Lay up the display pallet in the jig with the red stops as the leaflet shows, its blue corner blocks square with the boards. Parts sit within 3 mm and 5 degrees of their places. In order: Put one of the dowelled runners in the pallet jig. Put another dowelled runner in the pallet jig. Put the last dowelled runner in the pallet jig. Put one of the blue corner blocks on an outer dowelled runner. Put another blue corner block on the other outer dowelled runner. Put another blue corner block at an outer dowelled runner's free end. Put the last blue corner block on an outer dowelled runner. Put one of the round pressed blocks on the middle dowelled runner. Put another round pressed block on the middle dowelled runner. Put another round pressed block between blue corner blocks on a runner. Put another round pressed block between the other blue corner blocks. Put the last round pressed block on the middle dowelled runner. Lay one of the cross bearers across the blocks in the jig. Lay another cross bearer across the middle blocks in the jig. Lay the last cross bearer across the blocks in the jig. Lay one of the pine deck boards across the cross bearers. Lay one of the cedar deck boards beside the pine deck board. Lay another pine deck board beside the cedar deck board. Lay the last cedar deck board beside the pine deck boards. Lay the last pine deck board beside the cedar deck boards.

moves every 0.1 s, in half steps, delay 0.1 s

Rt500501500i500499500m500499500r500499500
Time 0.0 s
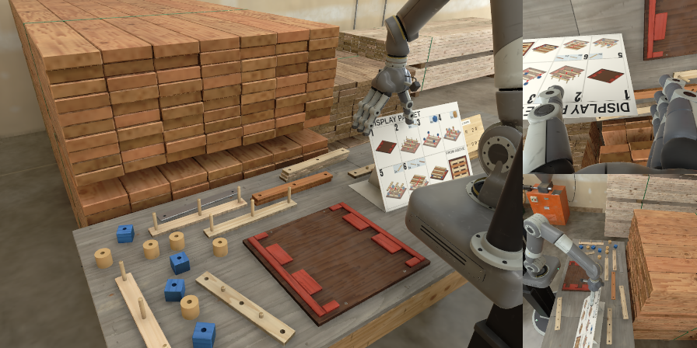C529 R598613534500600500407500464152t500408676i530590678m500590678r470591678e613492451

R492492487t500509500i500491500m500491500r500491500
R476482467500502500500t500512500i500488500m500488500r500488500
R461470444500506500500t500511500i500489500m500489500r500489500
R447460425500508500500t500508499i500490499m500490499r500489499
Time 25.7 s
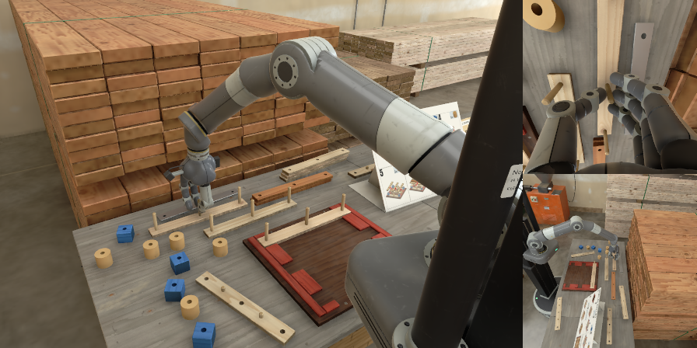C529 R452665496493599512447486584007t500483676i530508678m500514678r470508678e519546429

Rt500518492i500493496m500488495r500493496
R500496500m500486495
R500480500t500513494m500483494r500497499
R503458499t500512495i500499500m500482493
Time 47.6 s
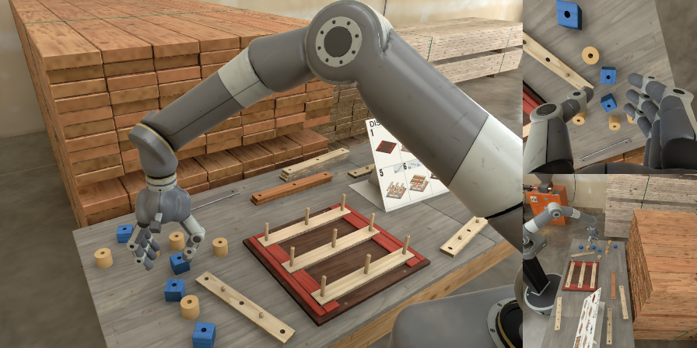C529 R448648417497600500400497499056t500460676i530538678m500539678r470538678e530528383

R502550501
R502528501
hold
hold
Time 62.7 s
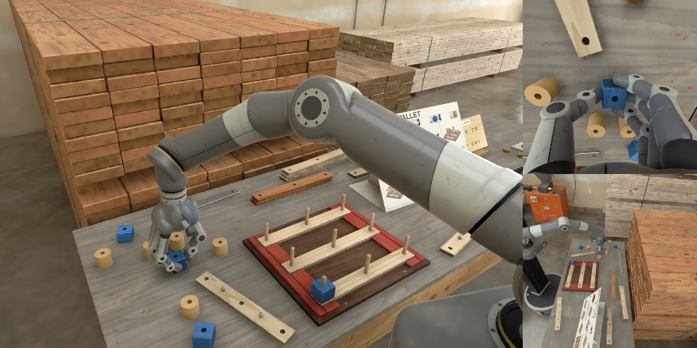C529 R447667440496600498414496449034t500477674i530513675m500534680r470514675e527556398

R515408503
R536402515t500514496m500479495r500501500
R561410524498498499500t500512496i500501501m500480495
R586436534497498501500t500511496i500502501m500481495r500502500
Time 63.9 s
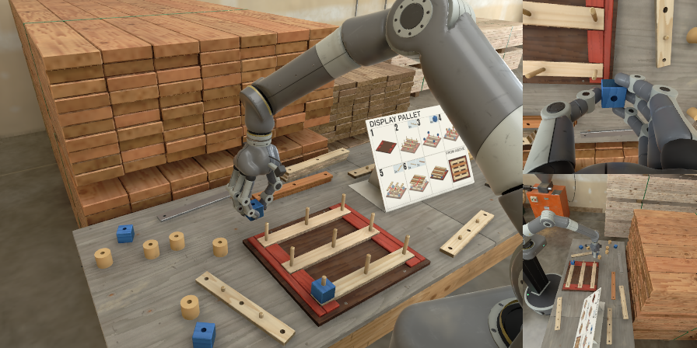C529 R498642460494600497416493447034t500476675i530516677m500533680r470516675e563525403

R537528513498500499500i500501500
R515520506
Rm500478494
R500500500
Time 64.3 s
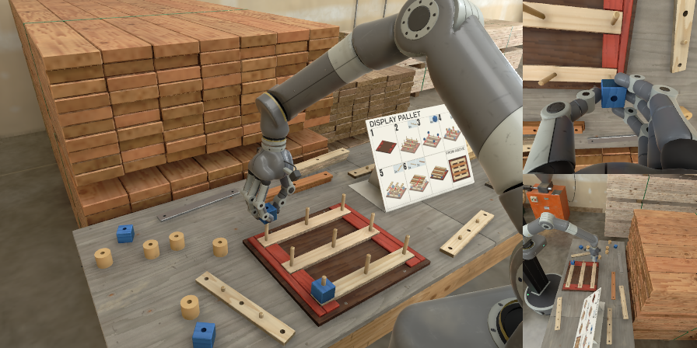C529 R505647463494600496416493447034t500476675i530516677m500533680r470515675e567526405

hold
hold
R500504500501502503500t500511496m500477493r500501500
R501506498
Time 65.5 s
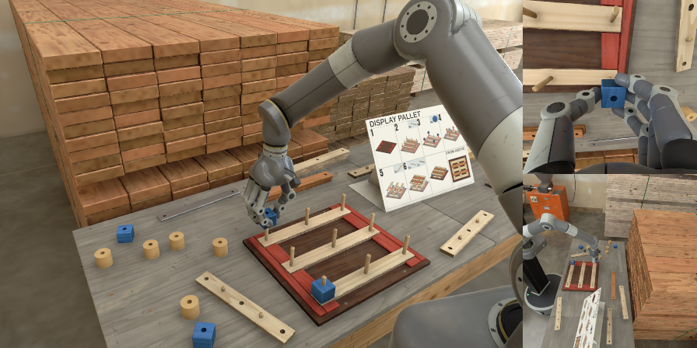C529 R505651463492600497415492449034t500475675i530516677m500533679r470515675e567527406

R500506500
hold
hold
hold
R500510500t500512496i500501501r500501500
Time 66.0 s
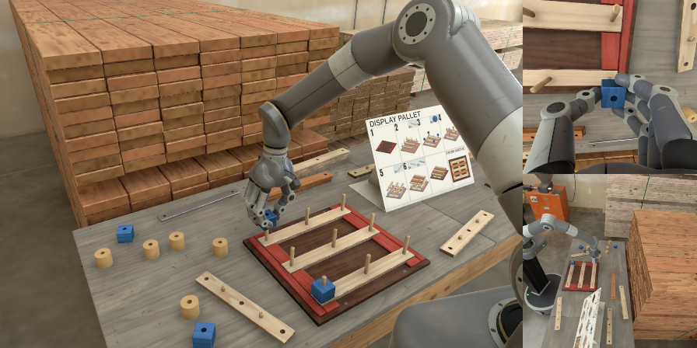C529 R505652463492600497414492449034t500475675i530516677m500533679r470515675e567528407

R500522500
R500530500
R500530500
R500530500
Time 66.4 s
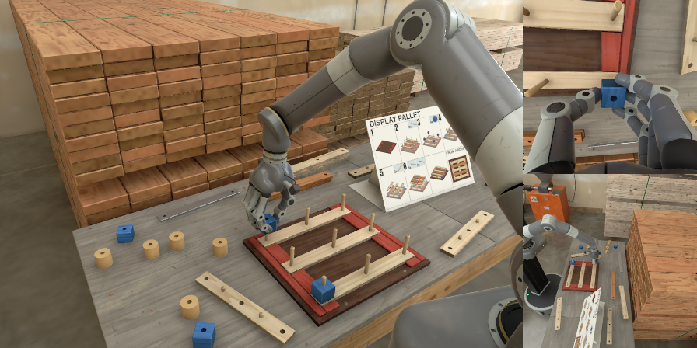C529 R505657463492600497414492449034t500475675i530517677m500533679r470516675e566530408

R500530500
R500524500
R501518498497500501500
R501512498
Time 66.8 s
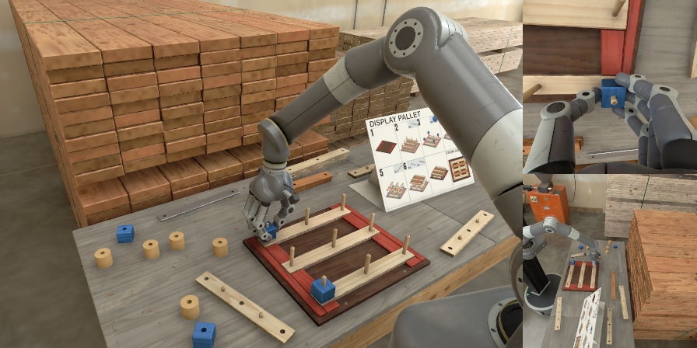C529 R504663463492600497414492449034t500475675i530517677m500533679r470516675e565534410

R502508501500500500500
hold
hold
hold
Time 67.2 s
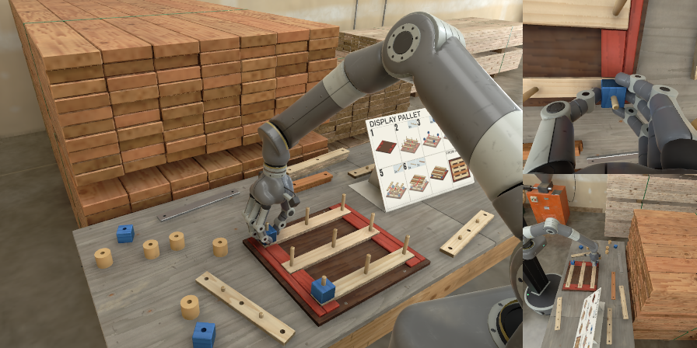C529 R505665463492600496414491449034t500475675i530517677m500533679r470516675e565535411

Rt500511496i500506499r500511502
Ri500505499r500510502
Ri500505499r500510502
Ri500505499r500509501
Ri500506500r500509501
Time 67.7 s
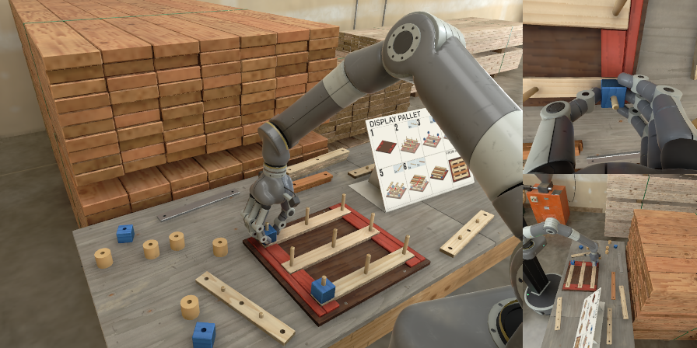C529 R505665463492600496414491449034t500475675i530521676m500532679r470525677e565535411

Ri500507500r500509500
Ri500510501r500509500
hold
hold
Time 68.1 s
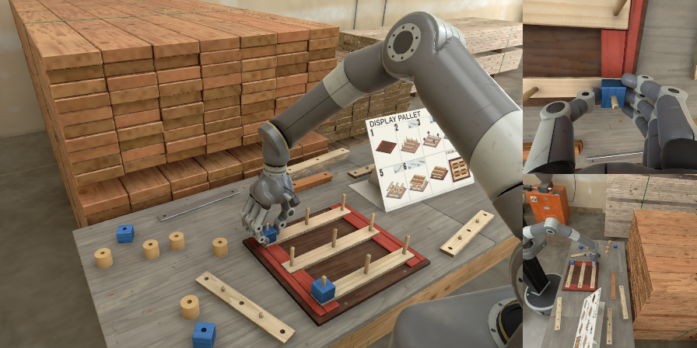C529 R505665463492600496414491449034t500475675i530529676m500532679r470535678e565535411

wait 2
Rt500506498i500502500m500488497
Rt500501500i500499500m500499500
Rt500498500i500501500m500501500r500501500
Rt500497500i500502500m500503500r500503500
Rt500496500i500504500m500503500r500505500
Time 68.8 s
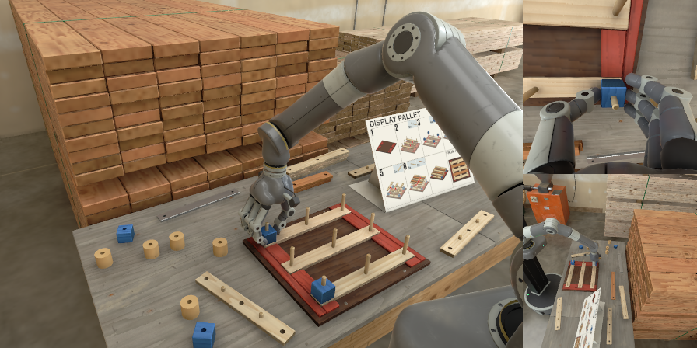C529 R505665463492600496414491449038t500473676i530534677m500534680r470539678e565535411

Rt500488500i500508501m500507499r500508500
Rt500488500i500506501m500505499r500505500
Ri500502501m500502499r500501500
Ri500498500r500496500
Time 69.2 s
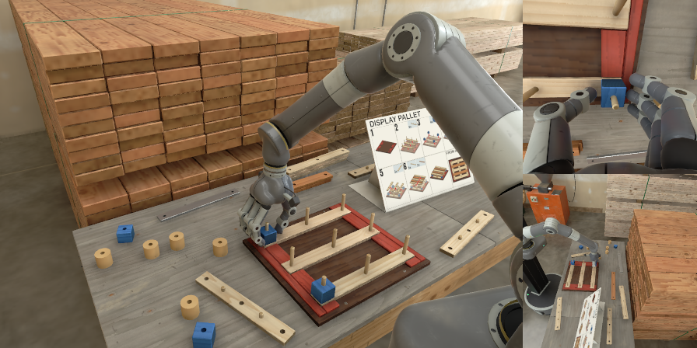C529 R505665463492600496414491449053t500463676i530541678m500540679r470545678e565535411

Rr500494500
R500486500i500498500r500494500
R500460500t500499500
R497432498
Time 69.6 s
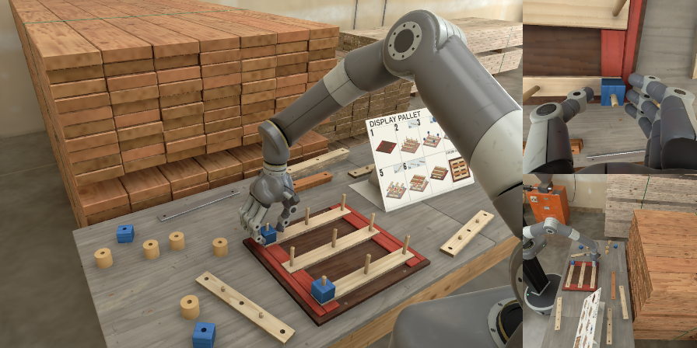C529 R505663463492600496414491449056t500460676i530539678m500539679r470540678e565535411

R491412492
R469420479500504500500
R434452458499510497500
R410482441499512497500
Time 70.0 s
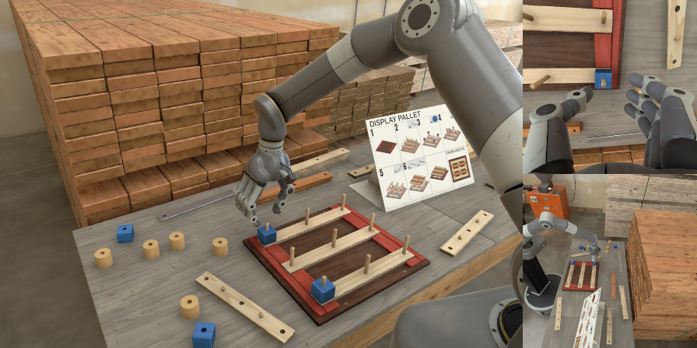C529 R500646460492600497413491451057t500459676i530538678m500539679r470539678e566525405

R403494436501512498500
R405498437501512498500
R406500439500512500500
R403502436500512500500
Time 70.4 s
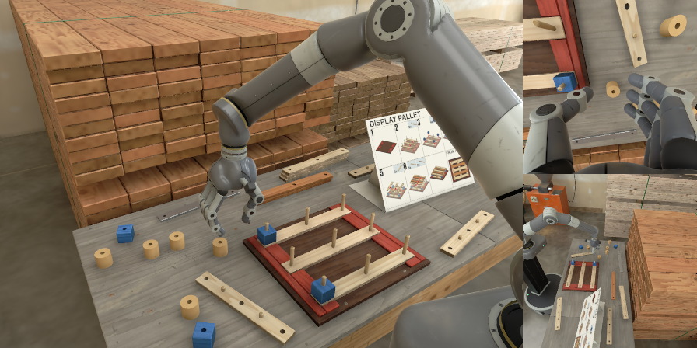C529 R478645446493600497409493459057t500459676i530538678m500539679r470539678e553525399

R404500435501512498500
R406500436501514498500
R406498439500514500500
R405500437500512500500
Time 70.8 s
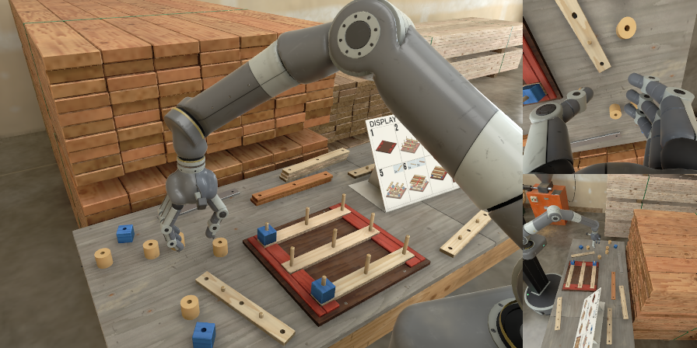C529 R457645431495600498405494469057t500459676i530538678m500539679r470539678e539528392

R405500437501512498500
R406500436501512498500
R407500437502512501500
R413500443502512501500
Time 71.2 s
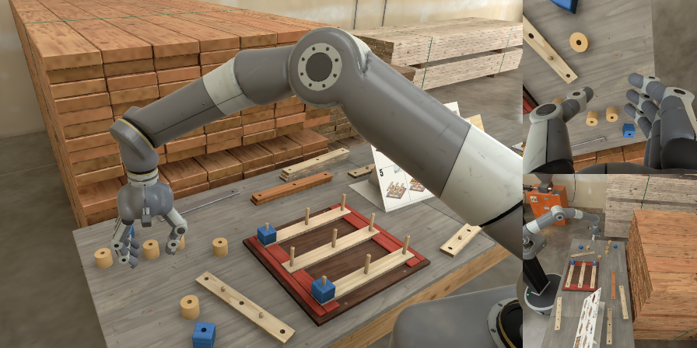C529 R435645417496600499402496479057t500459676i530538678m500539679r470539678e524537384

R423500450500510500500
R437500457500508500500
R451500469500506500500
R470500480
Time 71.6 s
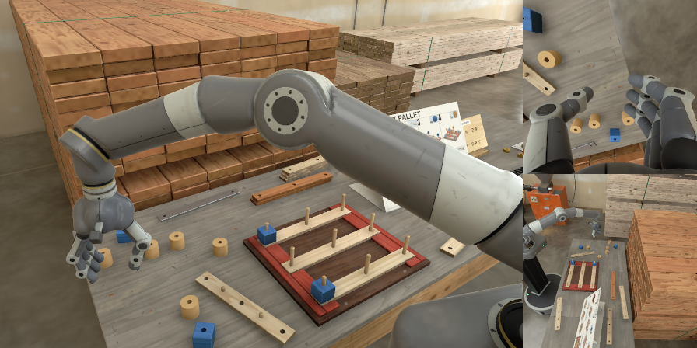C529 R419645407497600500401497486057t500459676i530538678m500539679r470539678e513548376

R488500492
hold
hold
hold
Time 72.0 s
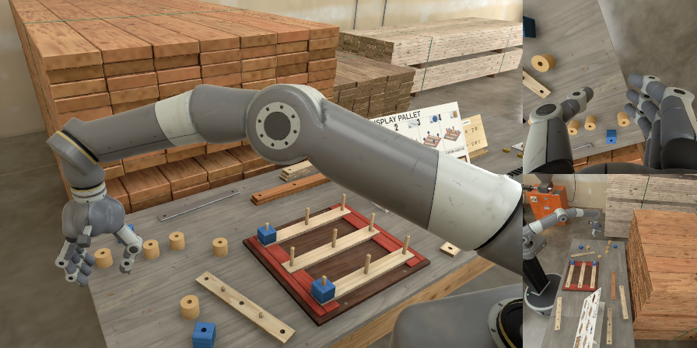C529 R417645405496600499401496487057t500459676i530538678m500539679r470539678e510552373

B503500500
R500500500 B511500500
B524500500
B536500501
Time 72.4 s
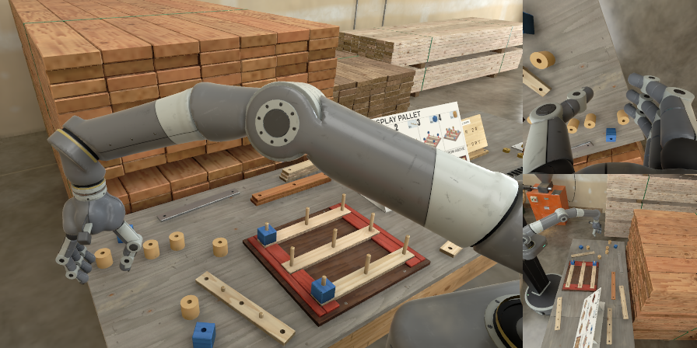C529 R416644408496600500401496487057t500459676i530538678m500539679r470539678e509552375

B546500501
B553500501
B559500501
B562500501
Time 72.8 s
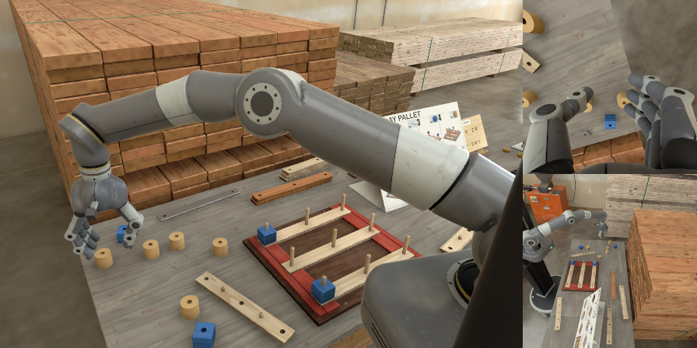C529 R411645429496600500401496487057t500459676i530538678m500539679r470539678e505552394

B562500501
B560500501
B555500500
B547500500
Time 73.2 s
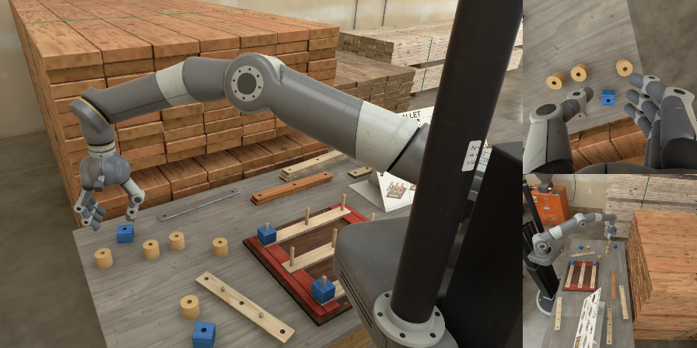C529 R405645455496600499401496486057t500459676i530538678m500539679r470539678e499552421

B538500500
B528500501
B515500500
hold
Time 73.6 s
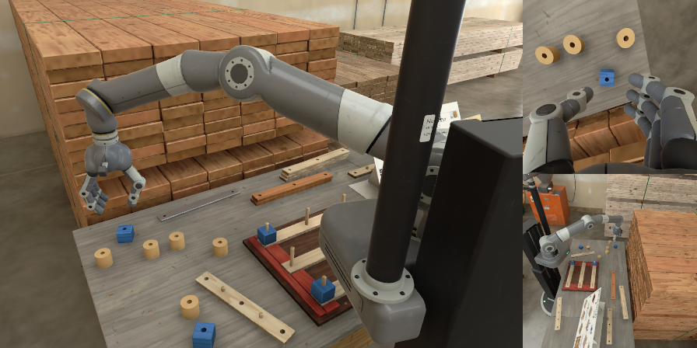C529 R401645470496600499401496486057t500459676i530538678m500539679r470539678e495552438

hold
hold
hold
R501516503
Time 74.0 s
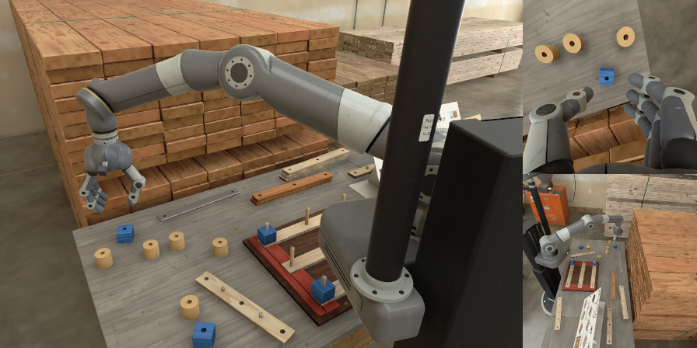C529 R401645470496600499401496486057t500459676i530538678m500539679r470539678e494552439

R502532504
R503542507
R500544510
R502538508
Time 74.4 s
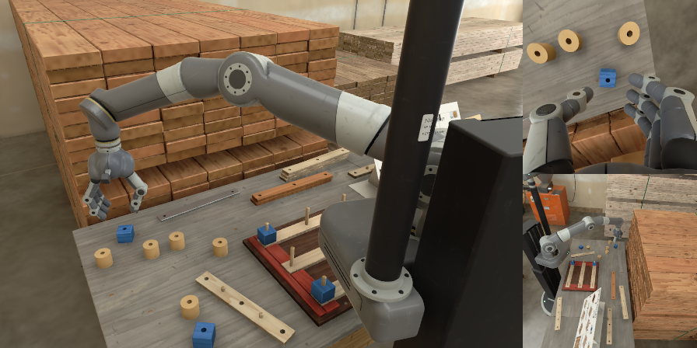C529 R401652471497600499401496486057t500459676i530538678m500539679r470539678e494555440

R502530504
R501514503
R500504500
hold
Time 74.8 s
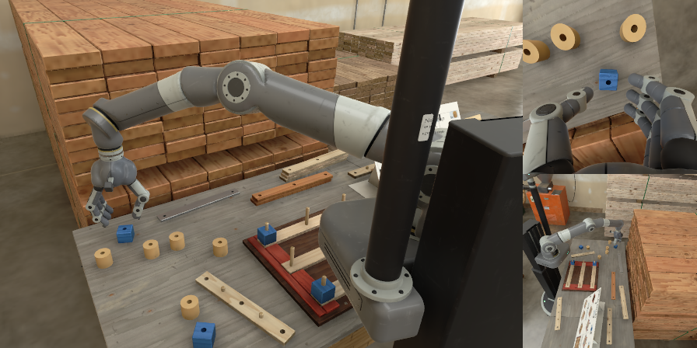C529 R401657472496600499401496486057t500459676i530538678m500539679r470539678e493559441

hold
R502518497
R503538495500502500500
R502548497
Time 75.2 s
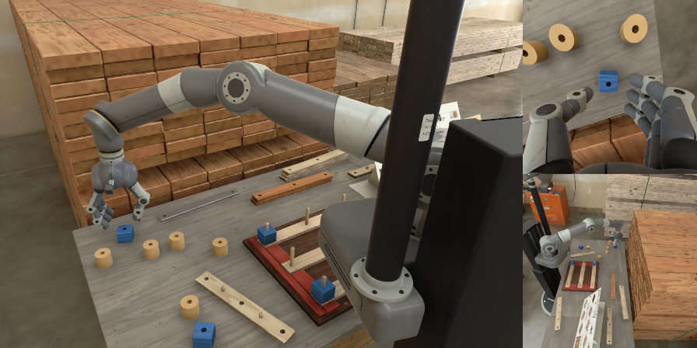C529 R402660471496600499401496487057t500459676i530538678m500539679r470539678e493559441

R501546498
R501538498
R500528500
R500514500
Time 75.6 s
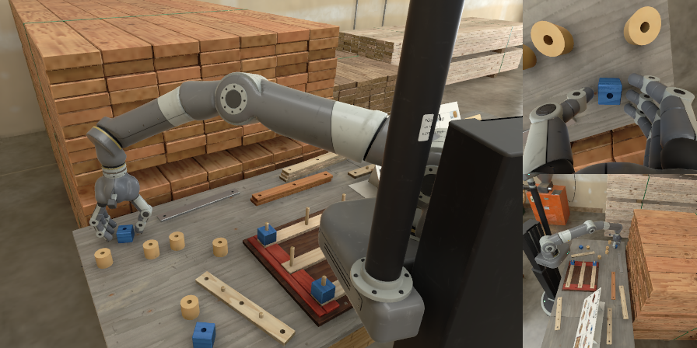C529 R402669471496600499401496487057t500459676i530538678m500539679r470539678e492565441

hold
hold
hold
hold
Rt500508500i500492500m500491499r500492500
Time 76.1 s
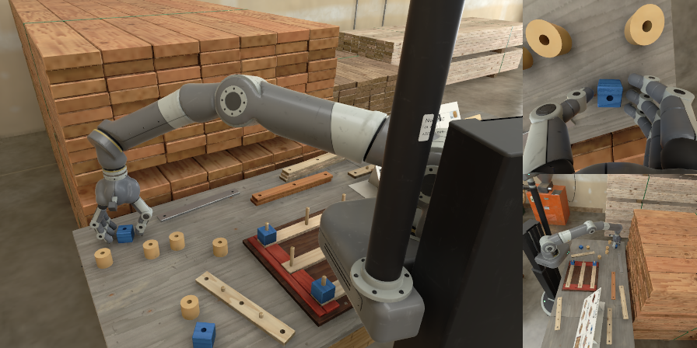C529 R402671471496600499401496487057t500459676i530538678m500539679r470539678e491566441

Rt500512500i500489500m500487499r500488500
Rt500512500i500489500m500487500r500488500
Rt500512500i500489500m500488500r500488500
Rt500503499i500499500m500499500r500499500
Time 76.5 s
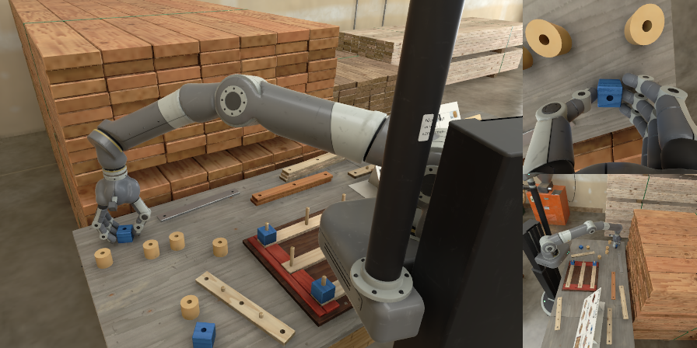C529 R402671471496600499401496487038t500468676i530529678m500529678r470529678e492566441

Rt500510497i500498499m500496498r500498499
Rt500516493i500496498m500491496r500497498
Rt500517494i500494498m500488496r500494498
R500490500t500518494i500492498m500483496r500492498
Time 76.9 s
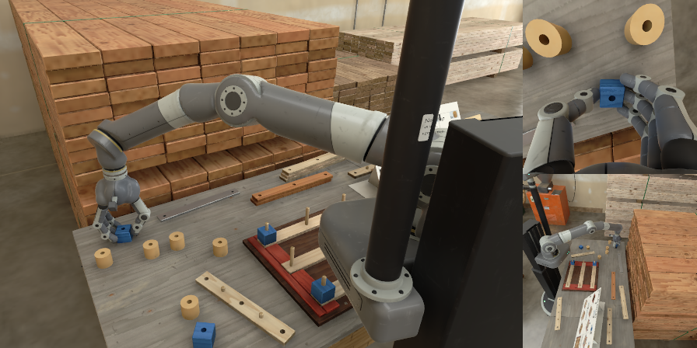C529 R402671471496600499401496487035t500472675i530525677m500531678r470525677e492566441

R500470500t500514496m500481495
R503442502t500514495m500478494
R509416501t500514496m500476494r500497500
R524404504500498500500i500499500m500475493
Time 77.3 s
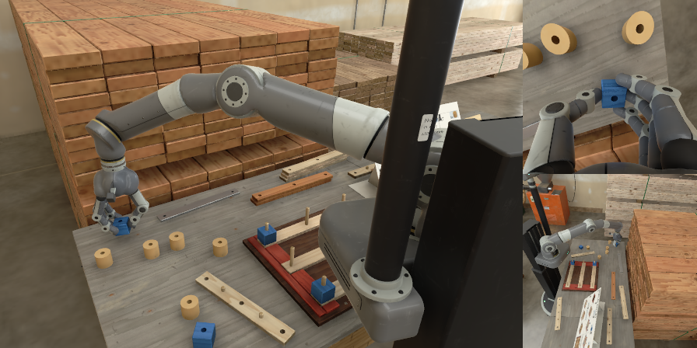C529 R402664471496600500401496487034t500476674i530518675m500533679r470517675e493561441

R546404507500496500500
R573422513498494499500t500515495m500475493r500498500
R594448518498492499500
R606472522498492499500
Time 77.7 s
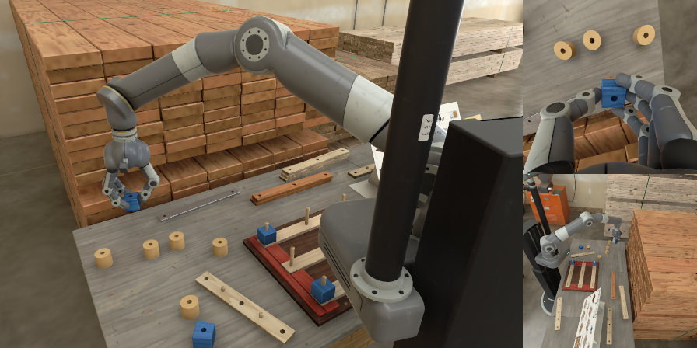C529 R414643473495600500401495483034t500476675i530517675m500533679r470515675e502540443

R612488521498492499500
R616498518498492499500
R616500521498490499500
R616498521498490499500
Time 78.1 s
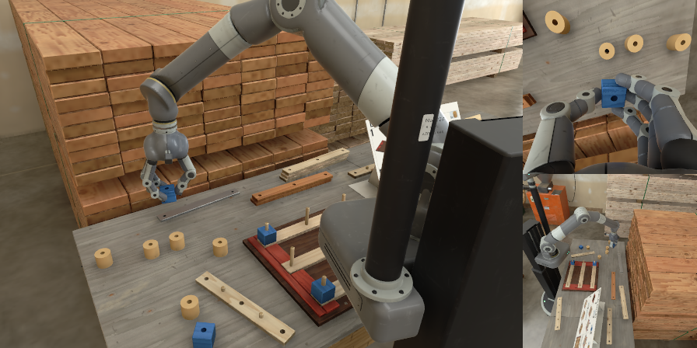C529 R439641478495600499403495477034t500476675i530517675m500533679r470514675e519522446

R616498521498492499500i500499500m500474492
R616500521498492499500
R615500523498492499500
R614500522498492499500
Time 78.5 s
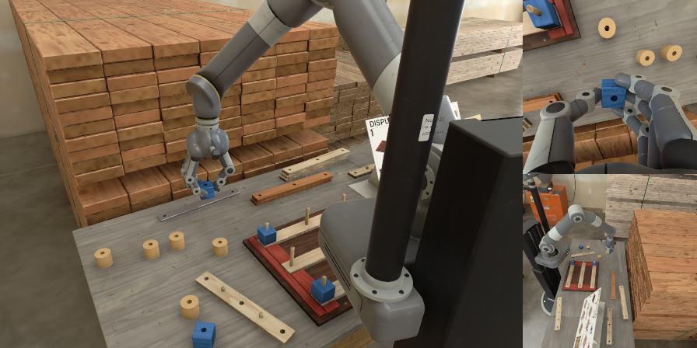C529 R465641483494600499405494470034t500476675i530517675m500533679r470514675e536511448

R616500521498492499500
R616498521499492497500
R615498520500490500500
R614500522500490500500
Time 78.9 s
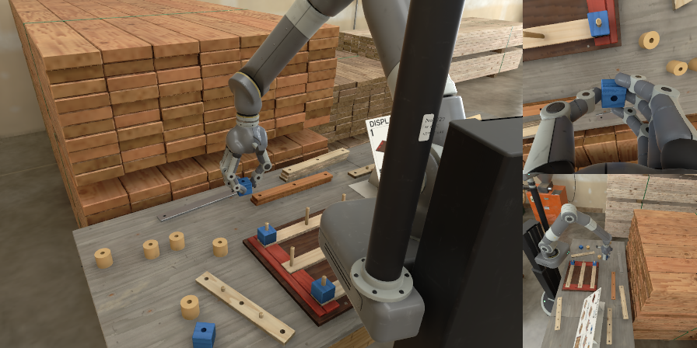C529 R491640487494600498407494464034t500476675i530516675m500533679r470514675e551503447

R616500521498492499500
R615500520498492499500
R614500522498492499500
R614498522498492499500
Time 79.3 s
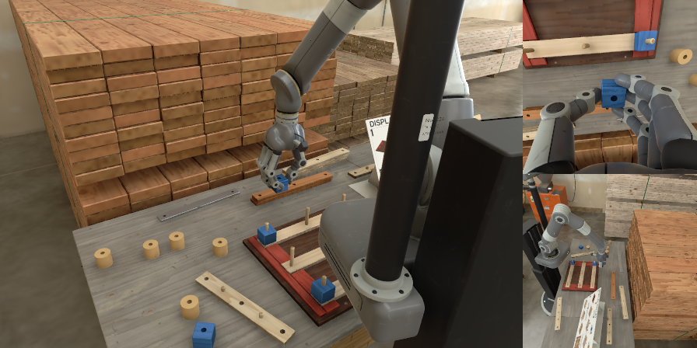C529 R514640491494600497409493458034t500476675i530516675m500533679r470514675e565499445

R616500521500492500500
R615500523500490500500i500501501m500473492
R614500522498490499500
R606506519499492497500
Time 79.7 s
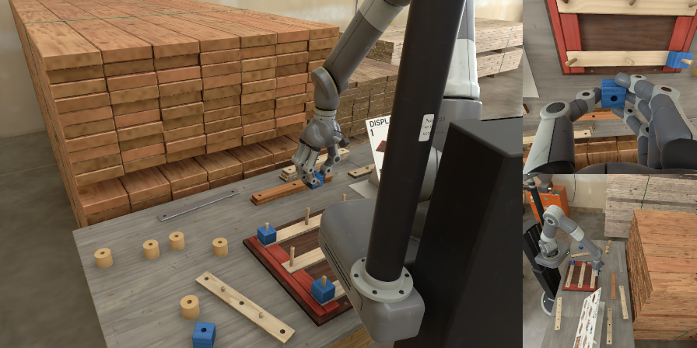C529 R543640497493600497413493451034t500476675i530517676m500533679r470514675e577497443

R594512515501494498500
R574520512500496500500
R549528509498496499500
R527526506
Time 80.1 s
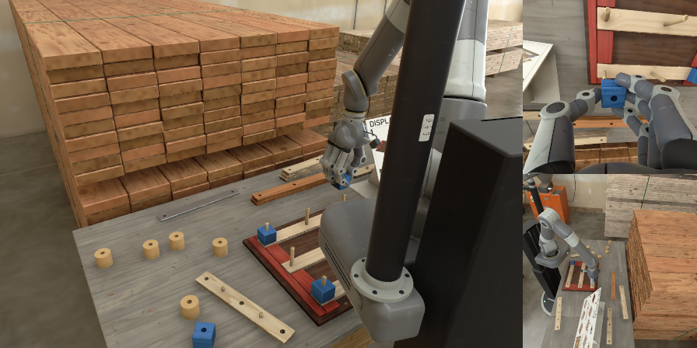C529 R562644500494600496416492447034t500476675i530517676m500533679r470514675e587498444

R511512502501500498500
hold
hold
Rt500514496
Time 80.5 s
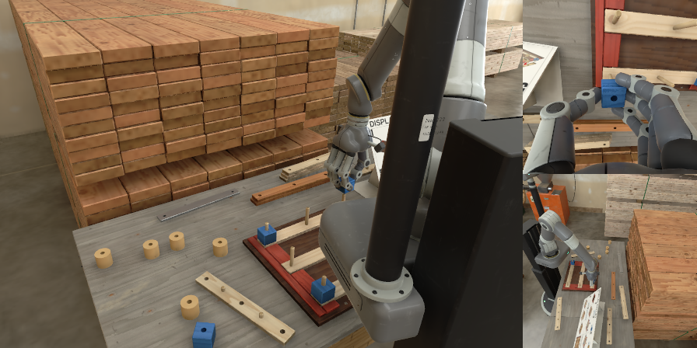C529 R564646501494600496416493446034t500476675i530517676m500533679r470514675e588500446

R498502499
R499504497500502500500
R499508497500504500500
R499508497500506500500m500476492r500501500
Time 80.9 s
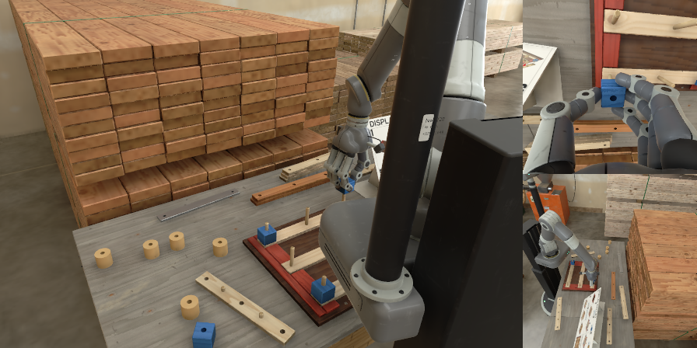C529 R564647500494600496415493447034t500475676i530517676m500532679r470514675e588500446

R499508497500506500500t500514495
R499506497500504500500i500501500
R499508497500502500500t500513496
R501508498500502500500
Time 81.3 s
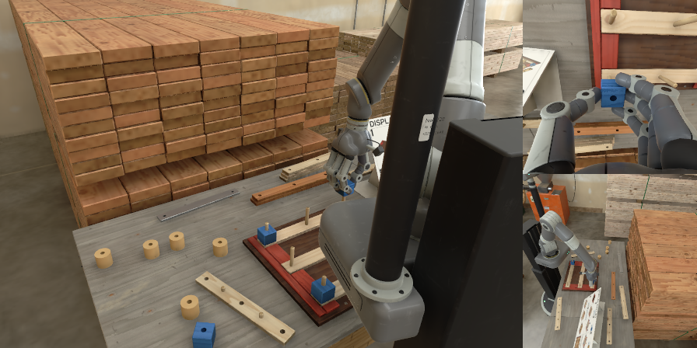C529 R564649500494600496413493450034t500475676i530517676m500532679r470515675e588500447

R500510500
R500510500
R500508500
R500508500
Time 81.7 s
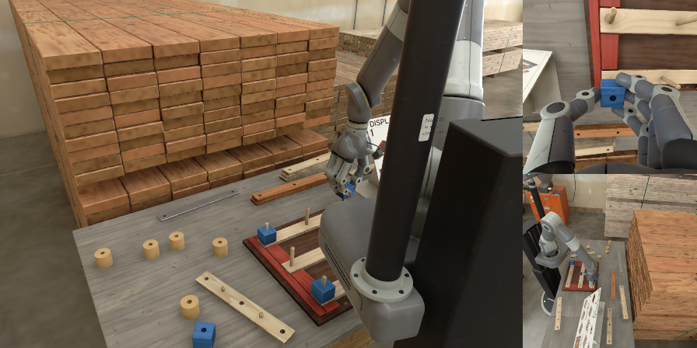C529 R564651500494600496413493451034t500474676i530518676m500532679r470515675e588501449

R500508500
hold
hold
hold
R500510500
